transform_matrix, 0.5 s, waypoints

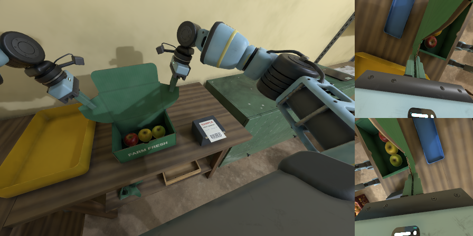R 639 -163 217, 6 34 -94, 99 -16 0, 2. L 635 158 214, 6 -32 -95, -99 -16 0, 2. Base. Head -20 46. Camera 193 -28 503, 65 -24 -72, -34 -94 0
right matrix: 0.154 0.986 0.058 0.639 0.927 -0.164 0.338 -0.163 0.343 0.001 -0.939 0.217; gripper: 0.002
left matrix: 0.151 -0.987 0.056 0.635 -0.933 -0.161 -0.321 0.158 0.326 -0.004 -0.945 0.214; gripper: 0.002
base: 0.000 0.000 0.000
head: -0.352 0.799

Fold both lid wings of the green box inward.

right matrix: 0.489 0.851 0.191 0.624 0.797 -0.525 0.299 -0.156 0.355 0.006 -0.935 0.218; gripper: 0.003
left matrix: 0.479 -0.857 0.189 0.619 -0.810 -0.515 -0.280 0.153 0.337 -0.018 -0.941 0.213; gripper: 0.004
